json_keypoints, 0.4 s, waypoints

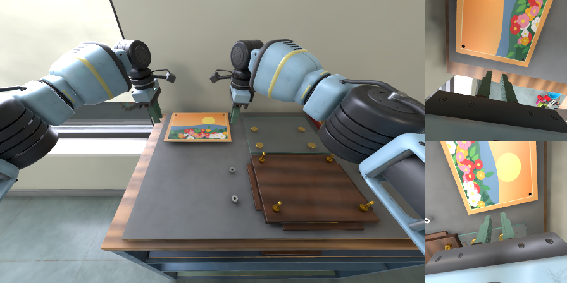R 681 -77 75, 1 9 -100, 100 1 1, 20. L 684 201 75, -1 -8 -100, -100 1 1, 20. Base. Head 0 44. Camera 219 0 401, 72 0 -69, 0 -100 0
{"right": {"points": [680.1, -87.6, 194.9, 660.7, -77.5, 75.2, 700.8, -77.3, 75.4]}, "left": {"points": [685.0, 210.9, 194.2, 664.1, 201.1, 74.8, 704.2, 200.7, 74.5]}, "base": [0.0, 0.0, 0.000], "head": [-0.001, 0.768]}

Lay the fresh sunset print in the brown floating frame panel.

{"right": {"points": [681.2, -89.3, 188.8, 656.7, -79.1, 69.1, 706.9, -78.9, 69.4]}, "left": {"points": [684.0, 206.2, 188.1, 658.1, 196.6, 68.6, 708.2, 196.0, 68.3]}, "base": [0.0, 0.4, 0.000], "head": [-0.003, 0.768]}
